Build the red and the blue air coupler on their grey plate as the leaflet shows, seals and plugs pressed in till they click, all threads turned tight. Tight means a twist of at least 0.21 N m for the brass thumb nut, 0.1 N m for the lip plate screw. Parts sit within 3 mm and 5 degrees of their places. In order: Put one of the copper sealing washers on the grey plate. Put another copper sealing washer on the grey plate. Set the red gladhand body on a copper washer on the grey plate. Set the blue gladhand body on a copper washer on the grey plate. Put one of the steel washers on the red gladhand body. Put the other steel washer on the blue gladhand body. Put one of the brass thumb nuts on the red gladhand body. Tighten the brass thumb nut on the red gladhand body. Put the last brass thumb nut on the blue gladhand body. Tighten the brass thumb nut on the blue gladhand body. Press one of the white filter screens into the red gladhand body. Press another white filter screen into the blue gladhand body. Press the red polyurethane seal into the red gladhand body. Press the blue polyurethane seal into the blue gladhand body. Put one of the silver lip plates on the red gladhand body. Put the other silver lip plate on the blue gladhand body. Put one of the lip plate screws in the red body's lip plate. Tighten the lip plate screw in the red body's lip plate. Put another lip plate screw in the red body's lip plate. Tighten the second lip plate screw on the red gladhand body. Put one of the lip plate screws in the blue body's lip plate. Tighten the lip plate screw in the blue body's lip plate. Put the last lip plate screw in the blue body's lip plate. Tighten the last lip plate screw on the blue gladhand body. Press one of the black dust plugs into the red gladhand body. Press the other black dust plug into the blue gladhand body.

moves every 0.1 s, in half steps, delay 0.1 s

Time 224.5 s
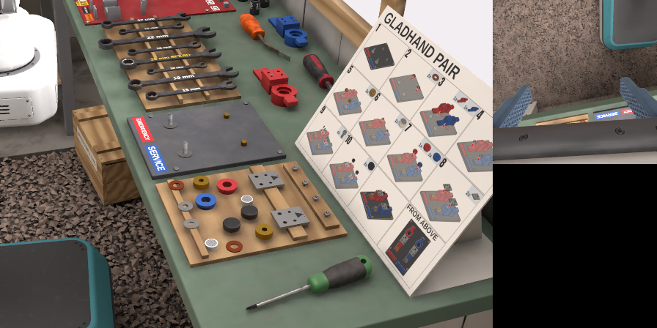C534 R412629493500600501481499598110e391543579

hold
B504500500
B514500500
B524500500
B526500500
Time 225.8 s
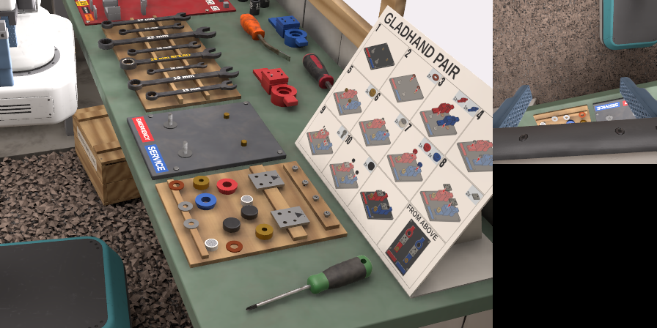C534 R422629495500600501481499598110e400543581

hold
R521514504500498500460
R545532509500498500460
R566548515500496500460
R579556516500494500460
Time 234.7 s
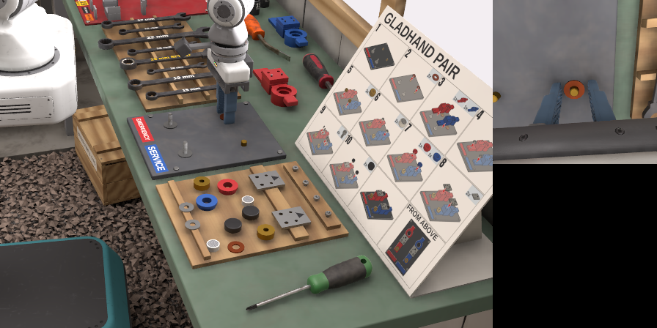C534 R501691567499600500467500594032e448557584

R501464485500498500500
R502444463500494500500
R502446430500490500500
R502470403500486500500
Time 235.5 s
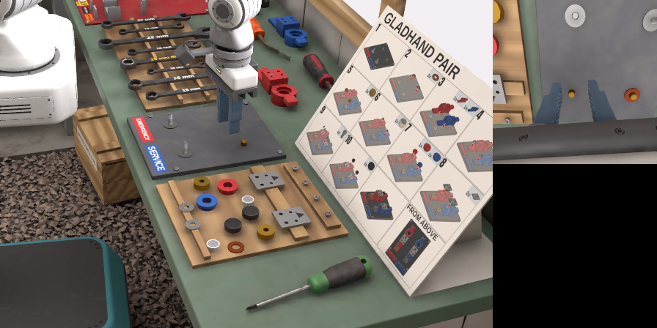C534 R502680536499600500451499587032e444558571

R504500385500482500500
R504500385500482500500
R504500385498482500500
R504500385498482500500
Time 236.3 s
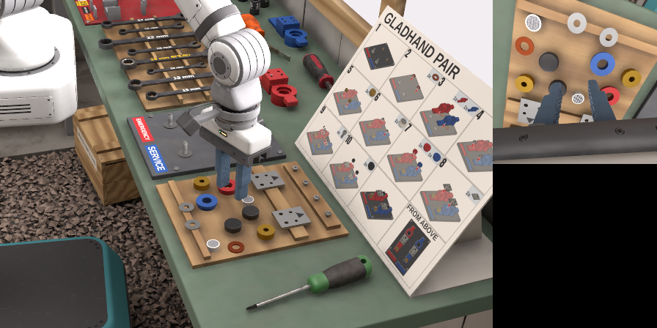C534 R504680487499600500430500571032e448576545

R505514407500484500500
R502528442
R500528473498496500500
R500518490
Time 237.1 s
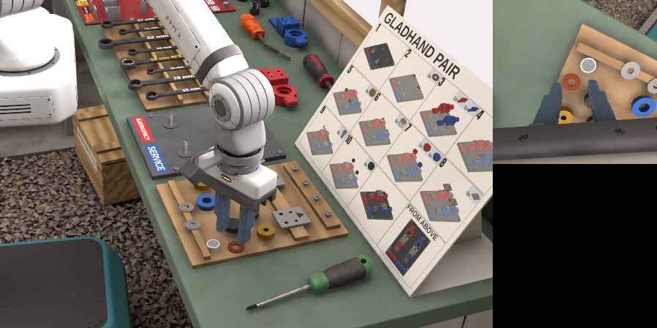C534 R505686473499600500424499565032e450587536

R500500500
R502504500
R502508500
R502512500
R502512498
R503512497
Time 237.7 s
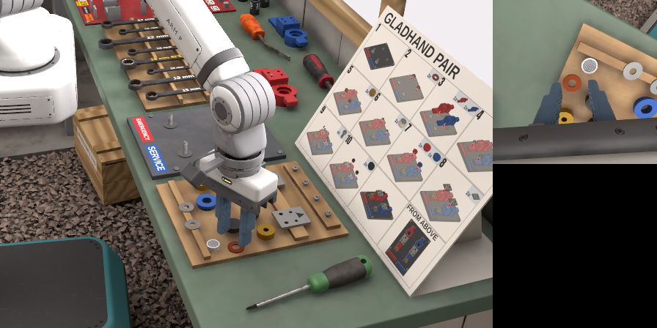C534 R505688473499600500424499565032e451588536

R503512497
R504510499
R502510500
R502510500
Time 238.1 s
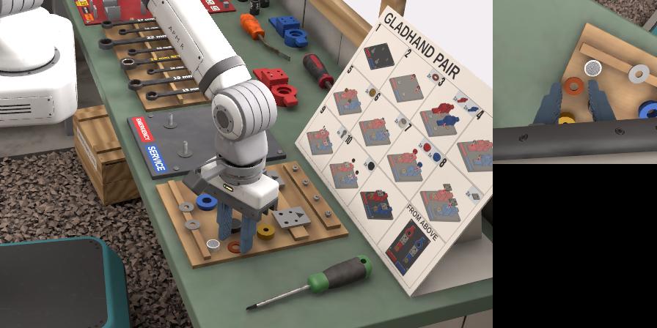C534 R506690472499600500424499565032e452590535

R500512500
R500510500
hold
R500500500500500500489
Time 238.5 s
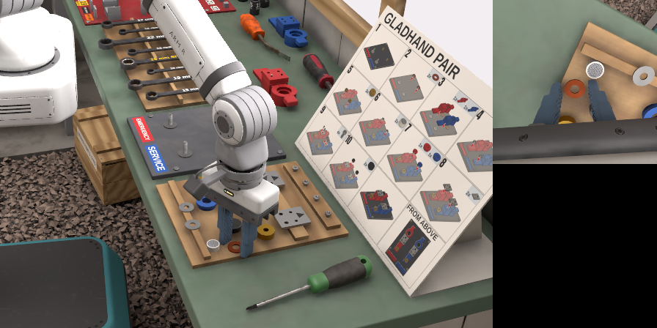C534 R506692472499600500424500565032e452591535

hold
hold
hold
hold
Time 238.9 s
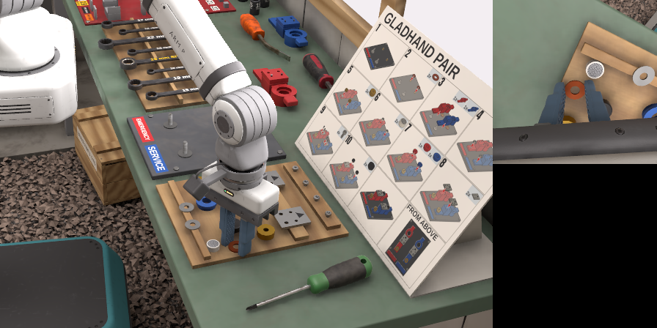C534 R506692472499600500424500565024e452591535

hold
R500488500
R501474504
R500452518500504500500
R500440541500508500500
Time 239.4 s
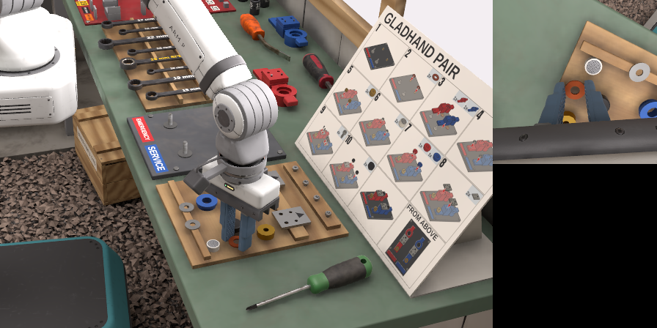C534 R506688473499600500424499565024e452589536

R503454571500514500500
R505478593500520500500
R505496601500522500500
R506498603500522500500
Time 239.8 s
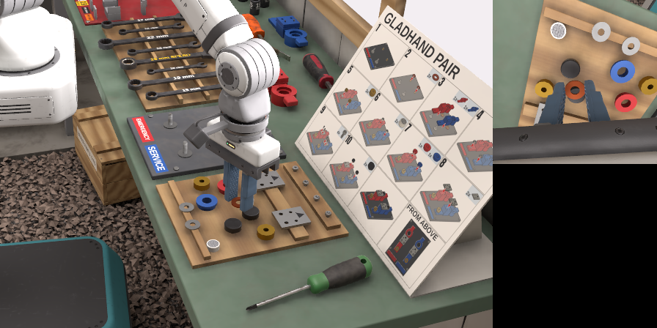C534 R507681488499600500432500574024e450578545

R504500604502522500500
R506500603502522500500
R506500603500522500500
R506498603500522500500
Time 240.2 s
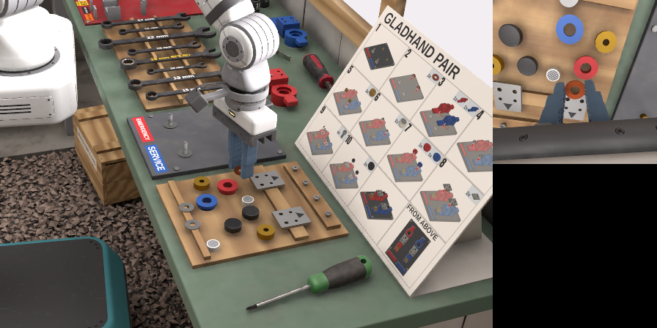C534 R507681510500600500445500584024e449569556

R504498604502522500500
R503500602502522500500
R505506599502522500500
R503514593502522500500
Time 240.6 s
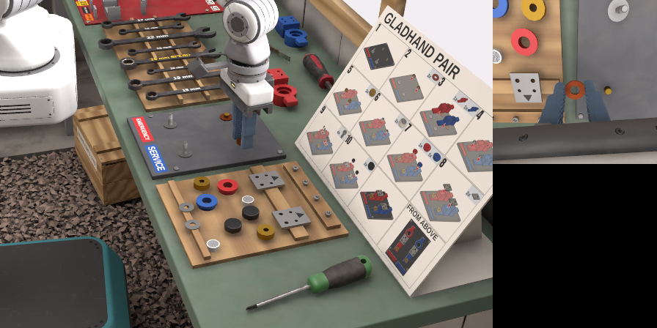C534 R508681532500600500459500591024e448562567

R503526563500514500500
R502534530
R502528508
R500514502
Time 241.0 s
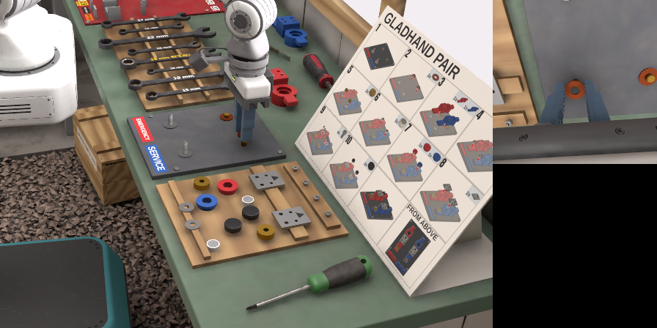C534 R509687543499600500467500594024e451562573

hold
hold
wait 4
R500502500
R500506500
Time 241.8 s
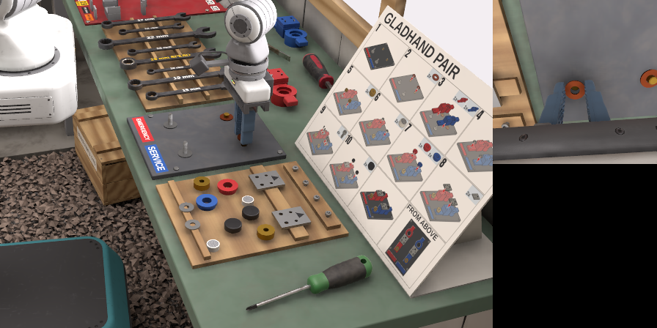C534 R509687543500600500467500594024e451562573

R500510500
R500512500
R500512500
R500510500
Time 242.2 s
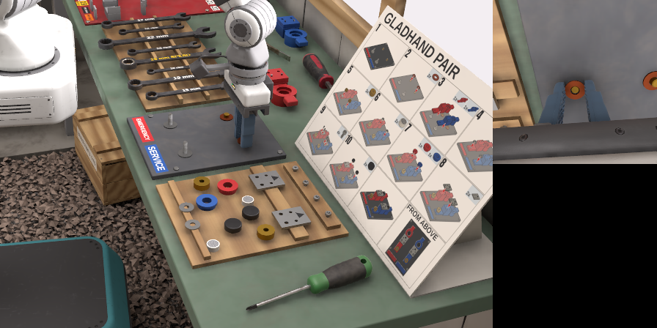C534 R509690543500600500467500594024e452563572

R500510500
R500508500
hold
hold
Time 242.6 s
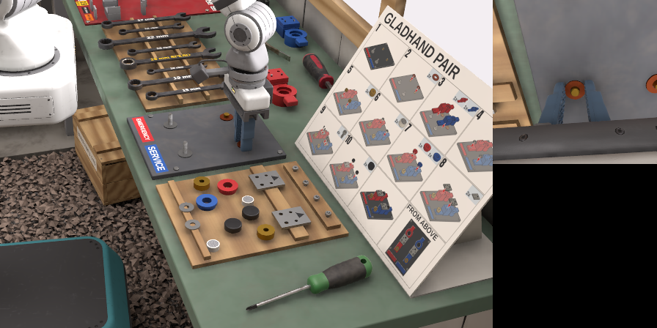C534 R509691543500600500467500594024e453564572

R500502500500500500508
hold
hold
hold
R498500502
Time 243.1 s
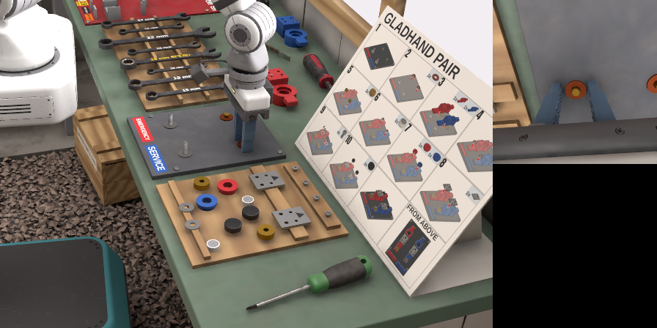C534 R509691543500600500467500594031e453564572

R498488502
R500470502
R503442505
R506428517500506500500
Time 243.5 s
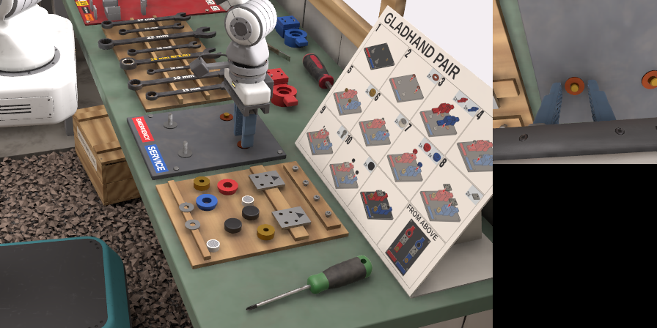C534 R509687543500600500467500594032e451563572

R510438539500528500500
R516460558500552500522
R524482577500566500500
R529494588502570500500
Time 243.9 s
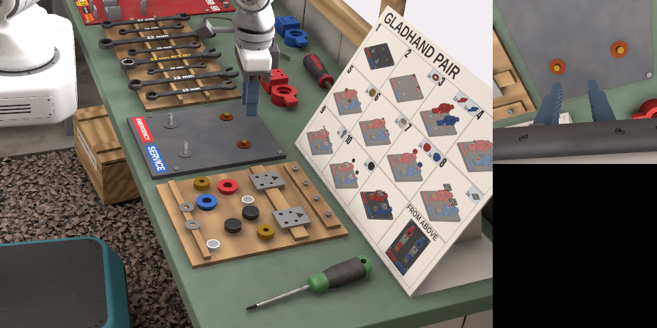C534 R513676555500600499498501600032e446557581

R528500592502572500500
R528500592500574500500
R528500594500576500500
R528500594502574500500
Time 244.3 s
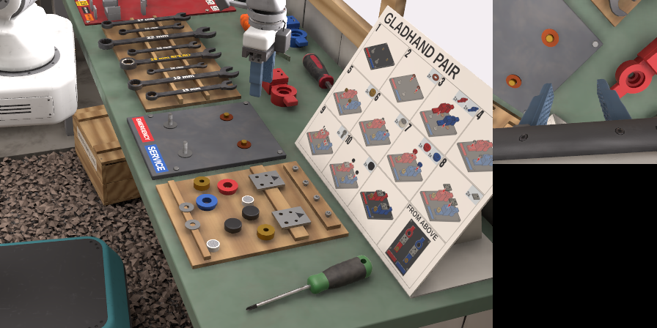C534 R518676572499600499543501590054e448557587

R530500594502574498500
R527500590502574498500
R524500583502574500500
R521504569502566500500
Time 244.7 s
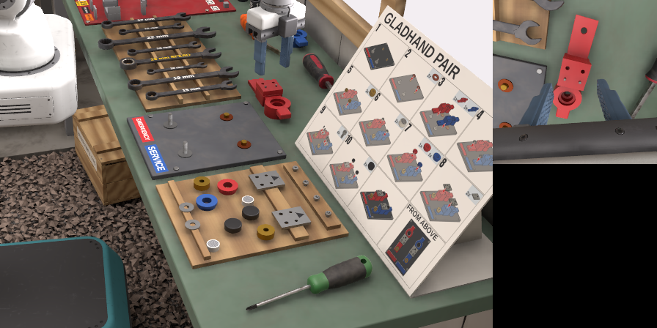C534 R524676593500600500587500550054e452558597

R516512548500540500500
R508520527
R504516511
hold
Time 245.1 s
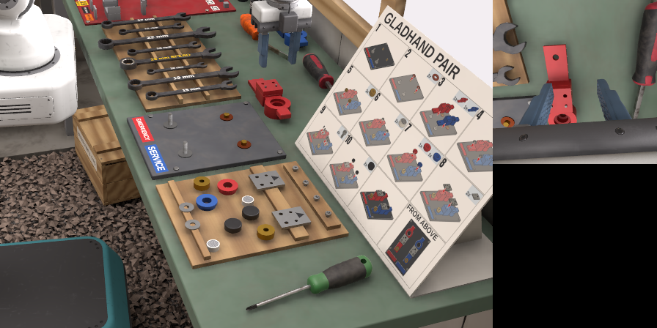C534 R526679600499600499594501534054e455560601

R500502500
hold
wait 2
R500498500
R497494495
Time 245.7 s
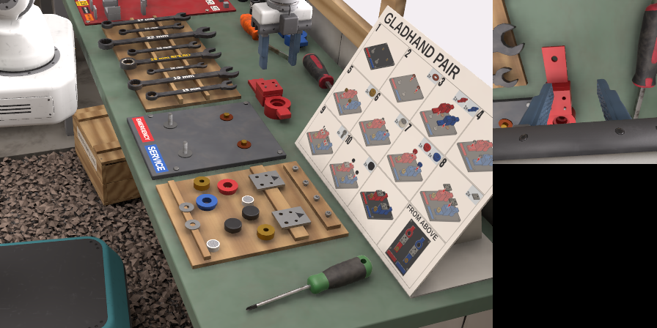C534 R526679600500600500594501534054e456560601

R490490471500502500500
R482490446500504500500
R481498439500504500500
R485506450500504500500
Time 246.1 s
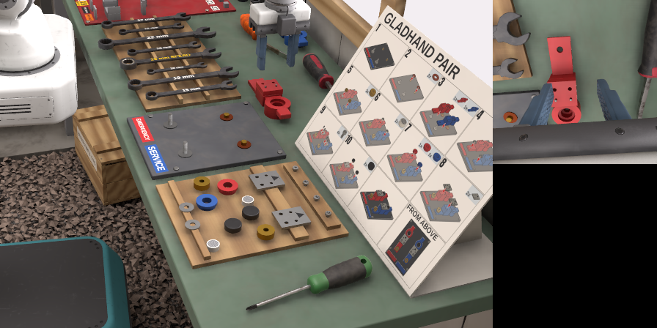C534 R525678595500600500594501533054e454559598

R492510473
hold
R500504500
hold
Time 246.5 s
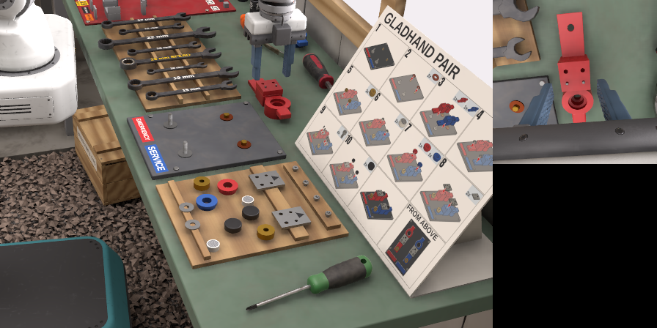C534 R523679588500600500595500531054e453559595

R500500500
hold
hold
hold
R498512500
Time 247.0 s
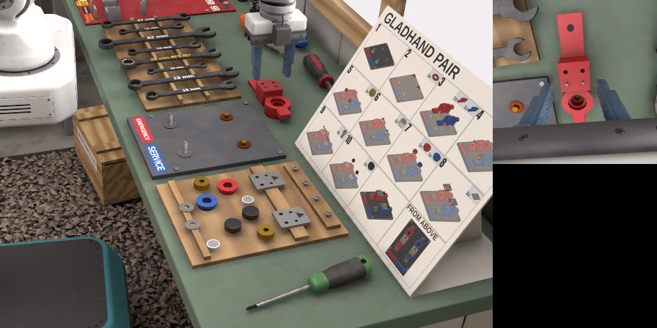C534 R523679588500600500595501531054e453559595

R498526502
R500534502
R502534500
R500532500
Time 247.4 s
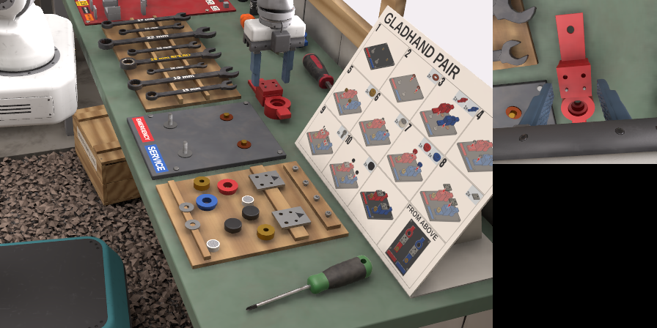C534 R523685588499600500595501531054e457562595

R500528500
R500518500
hold
hold
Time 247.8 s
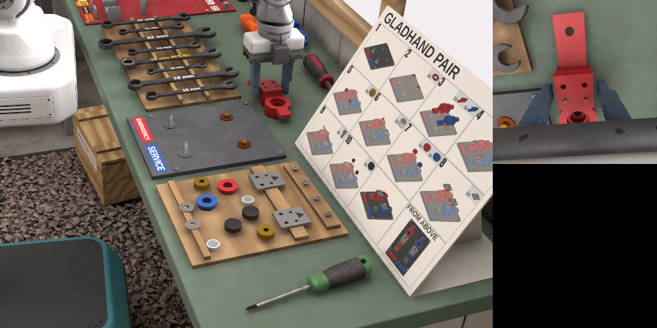C534 R523690588499600500595501531054e459564595

R498498500500500500475
hold
hold
hold
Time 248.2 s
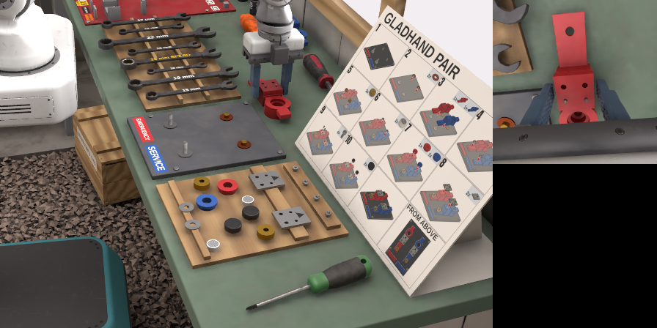C534 R522690588499600500595501531043e459563595

hold
hold
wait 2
R500480500
R500458498
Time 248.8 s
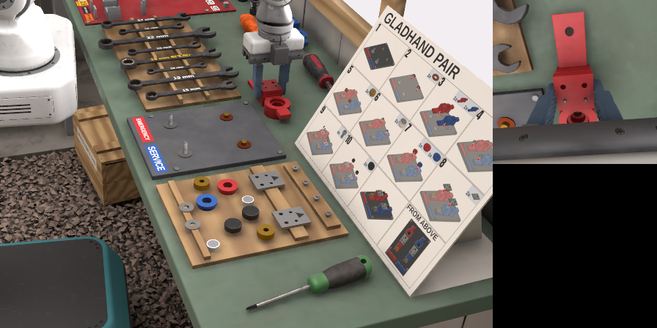C534 R522689588499600500595501531042e458563595

R492440493
R483436487500494500500
R473448481500470500500
R466468475500444500500
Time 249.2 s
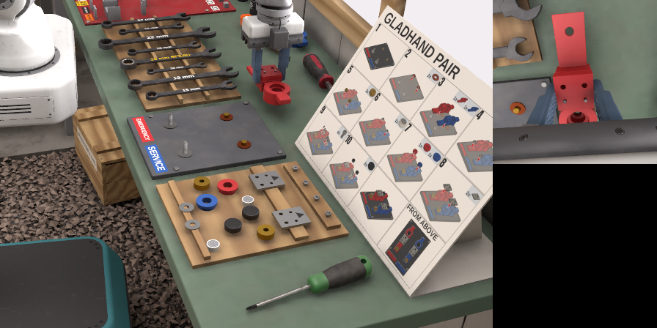C534 R521679587500600500595501533042e452558595

R458486468500430500500
R453494463500426500500
R449498460500426500500
R449498460498426500500
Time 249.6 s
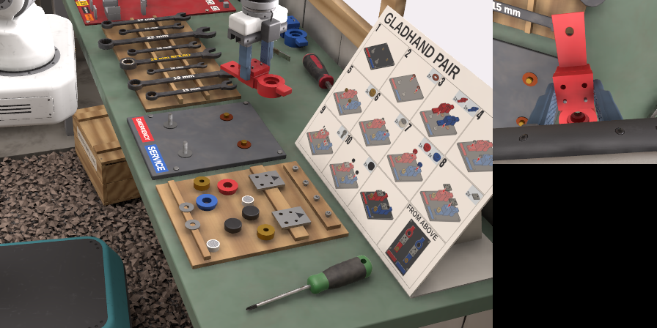C534 R513675581500600500570500571042e445554592

R449498460498426500500
R449498460498426500500
R449498460500426502500
R451500463500428502500
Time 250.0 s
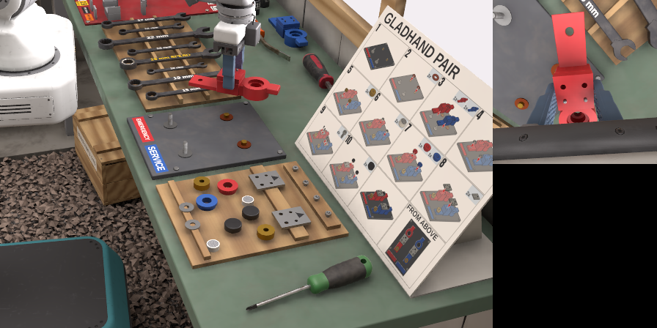C534 R502675572500600500524500597042e438551589

R458500468500430500500
R464502473498436500500
R471510480498458500500
R481520486
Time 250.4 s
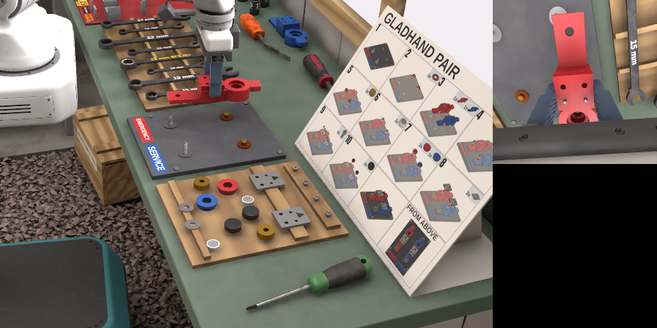C534 R493675565500600500474500597042e433549587

R490518492
R497510497
hold
hold
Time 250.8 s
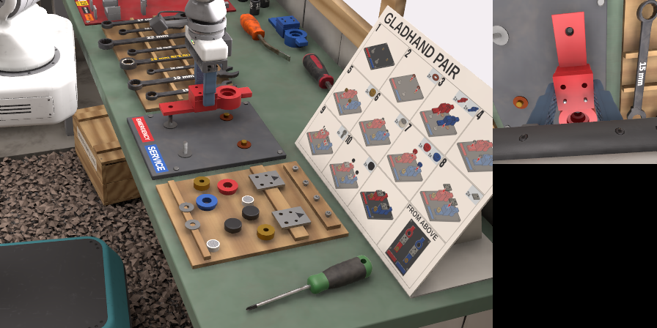C534 R490679563500600500467500594042e434549585

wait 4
R498500500
R498504500
R498508500
R500510500
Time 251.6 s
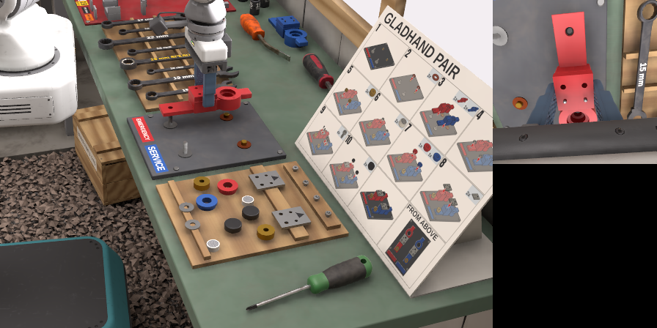C534 R490680563500600500467500594042e435550585

R500510500
R500510500
R500510500
R500510500
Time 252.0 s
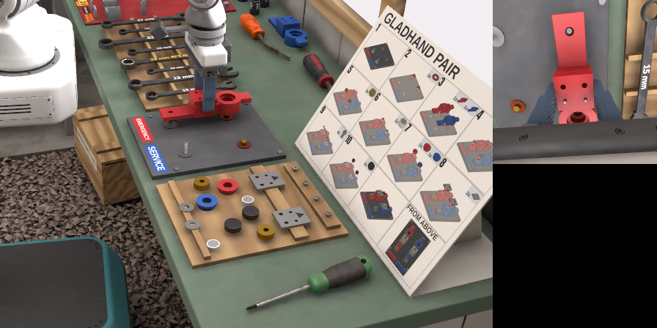C534 R490682563500600500467500594042e437551584

R498510500
R498510500
R500510500
R500510500
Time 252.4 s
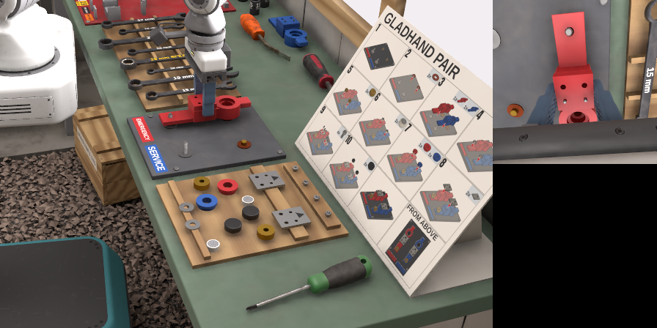C534 R490685563500600500467500594042e439552584

R500510500
hold
hold
hold
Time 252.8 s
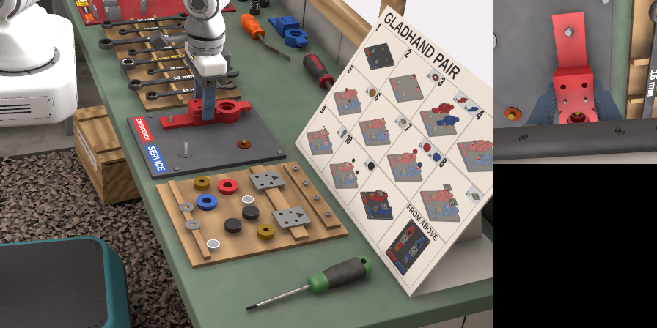C534 R490686563500600500467500594042e439552583

R500502500500500500510
R500502500500500500507
hold
hold
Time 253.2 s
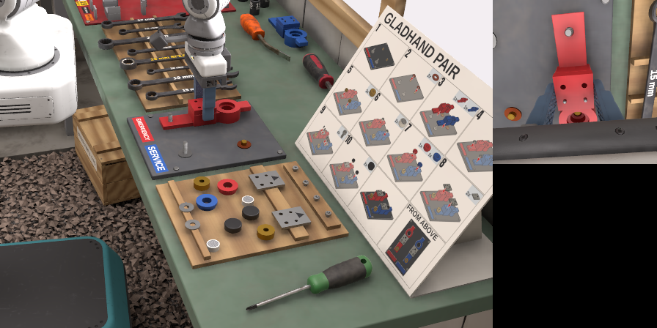C534 R490687563500600500467500594049e440553583

R500492500
R500474500
R504456509
R514448536501500496500
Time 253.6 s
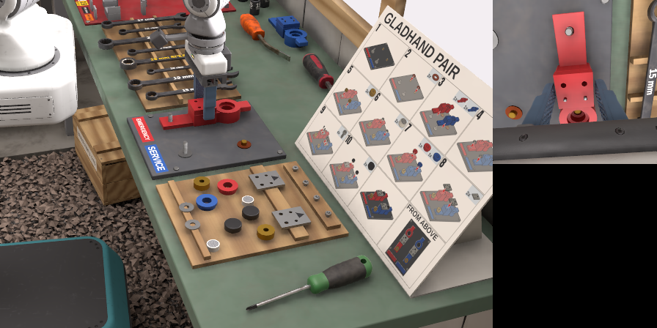C534 R490685563500600500467500594049e438552584

R526452566503500493500
R535472587504500491500
R539492598504500491507
R540500602504500491500
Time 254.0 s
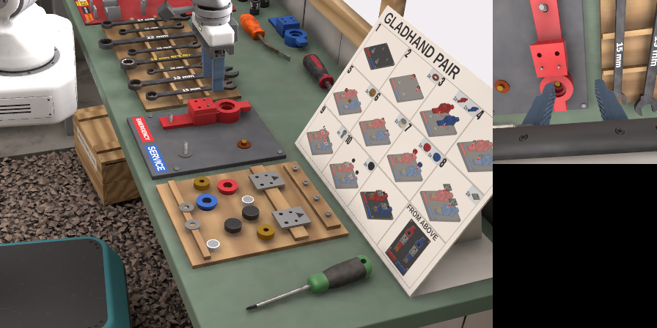C534 R495676575504600501467500594049e432548591

R540500602504500489500
R542500601506500489500
R542500601506500489500
R542500601504500489500
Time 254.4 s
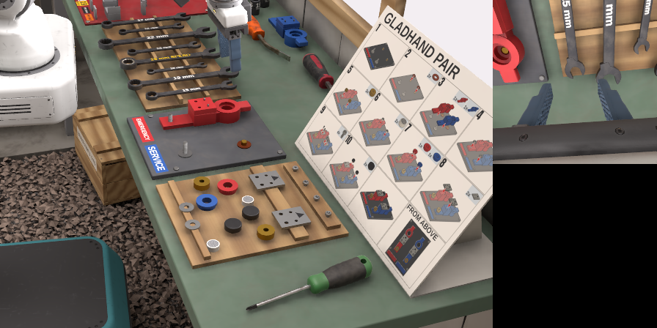C534 R504676599512599504467500594056e435549600

R542500601504500489500
R540500602506500491500
R542500601506500491500
R542498601504500489500
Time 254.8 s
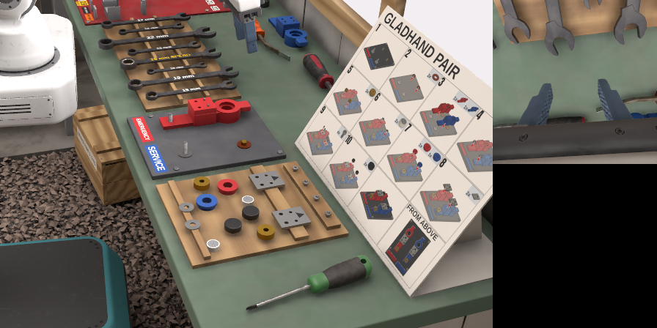C534 R513676620519598506467500595056e439551608

R542498601504500489500
R540498602506500489500
R540500602506500489500
R540498602504500489500
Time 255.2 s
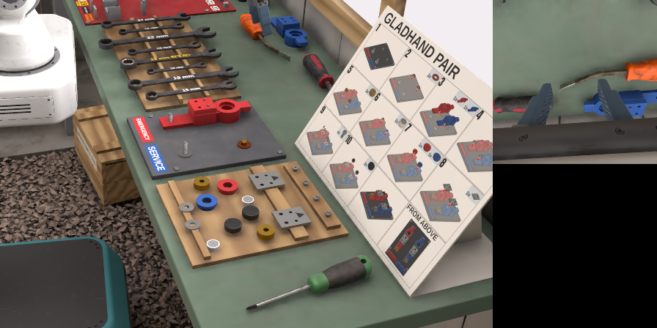C534 R522675641526596509468500595056e443554617

R540500600504500491500
R541500598506500489500
R537502588504500489500
R530512563503500493500
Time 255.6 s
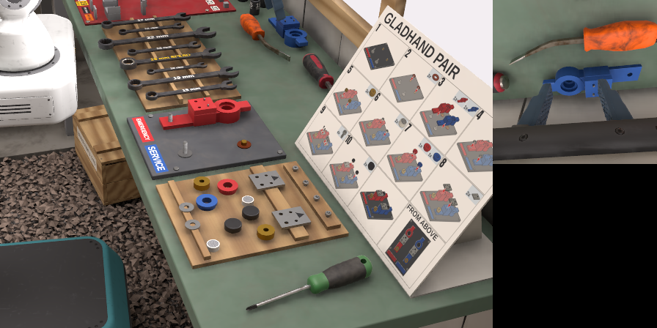C534 R530675662534594511468500595056e448559627

R520520537
R511516514
hold
R500500498
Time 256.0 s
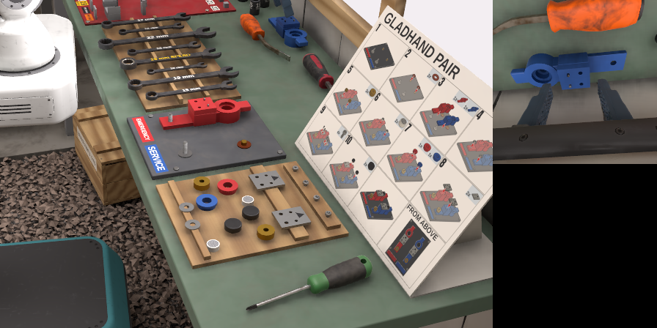C534 R534679669535593512468500595056e451562630

hold
hold
hold
R502514502500498500500
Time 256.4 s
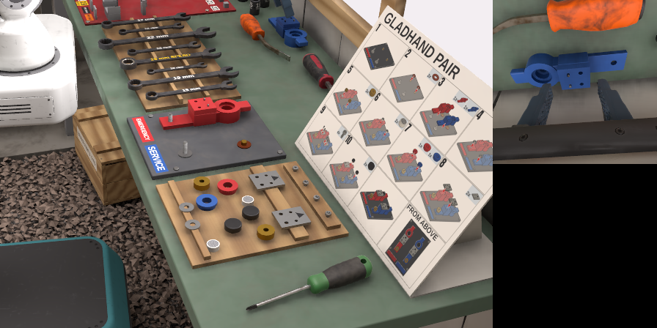C534 R534679669535593512468500595056e451562630

R507528503
R509532502
R509524502
R506520501
